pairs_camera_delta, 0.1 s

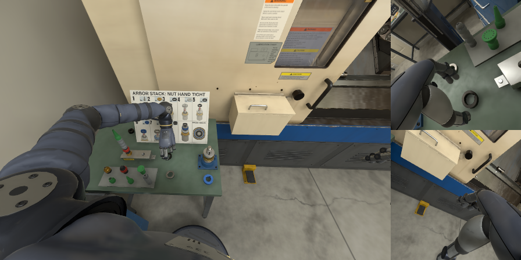R 472 125 359, 0 64 77, 21 -75 63, 96, tips 15 -12 123, 21 106 124, 4 106 125, -13 107 122, -28 104 102. L -152 109 742, 0 65 76, -5 -76 65, 65, tips 15 -7 124, 23 -87 126, 6 -87 125, -10 -41 66, -22 -39 59. Base. Head 22 50. Camera 700, 0 -64 -77

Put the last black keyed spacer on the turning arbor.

R: position x=+0 y=+0 z=+0 thumb thumb_x=+0 thumb_y=+0 thumb_z=+0 ring ring_x=+0 ring_y=+0 ring_z=+0 little little_x=+0 little_y=+0 little_z=+0 | L: position x=+1 y=+13 z=+17 rotation rx=+0.5 ry=+0.4 rz=-0.3 grip=-9 thumb thumb_x=+0 thumb_y=-5 thumb_z=+0 index index_x=+0 index_y=+4 index_z=+0 middle middle_x=+0 middle_y=+5 middle_z=+0 ring ring_x=+0 ring_y=+0 ring_z=+0 little little_x=+0 little_y=+0 little_z=+0 | base forward=+0 left=+0 turn_left=+0.0
